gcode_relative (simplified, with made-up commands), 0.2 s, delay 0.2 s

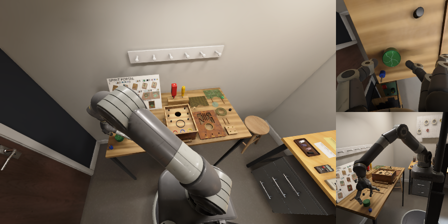R 463 475 67, 0 -4 -100, -21 -98 4, 75, tips 0 -50 176, 30 121 160, 0 48 178, -30 125 156. Base. Head -5 50. Camera 16 150 823, 63 -6 -77, -9 -100 0

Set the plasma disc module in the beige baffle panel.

G91 G1 X0.1 Y0.4 Z-14.0 A0.0 B0.0 C0.0 S74.8
